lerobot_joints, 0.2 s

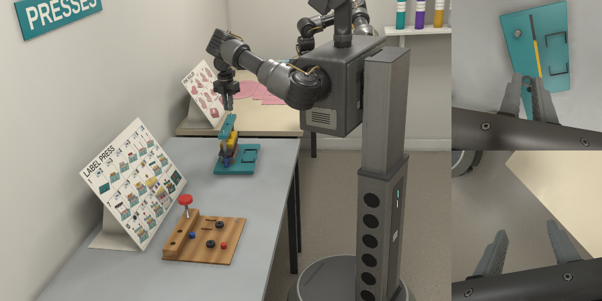R joints 121 61 -129 107 -75 10 50, 461 -470 991, 0 0 -100, 99 -13 0, 52. L joints 110 -4 -116 71 -71 27 78, 580 19 1022, 0 0 -100, -100 -5 0, 15. Torso joints 756. Base. Camera -687 1573 1759, 58 -69 -43, -79 -61 -9
{"right_j1.pos": 120.9, "right_j2.pos": 60.7, "right_j3.pos": -129.2, "right_j4.pos": 106.7, "right_j5.pos": -74.7, "right_j6.pos": 10.4, "right_j7.pos": 49.9, "right_grip.pos": 47, "left_j1.pos": 109.6, "left_j2.pos": -4.3, "left_j3.pos": -115.8, "left_j4.pos": 70.6, "left_j5.pos": -70.7, "left_j6.pos": 27.2, "left_j7.pos": 78.1, "left_grip.pos": 14, "t1.pos": 755.9, "forward.pos": 0.0, "left.pos": 0.0, "turn_left.pos": 0.0}

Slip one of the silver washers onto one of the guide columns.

{"right_j1.pos": 120.9, "right_j2.pos": 60.8, "right_j3.pos": -129.3, "right_j4.pos": 106.7, "right_j5.pos": -74.7, "right_j6.pos": 10.4, "right_j7.pos": 49.8, "right_grip.pos": 47, "left_j1.pos": 110.9, "left_j2.pos": -5.9, "left_j3.pos": -116.1, "left_j4.pos": 67.8, "left_j5.pos": -71.7, "left_j6.pos": 29.7, "left_j7.pos": 76.0, "left_grip.pos": 11, "t1.pos": 755.9, "forward.pos": 0.0, "left.pos": 0.0, "turn_left.pos": 0.0}
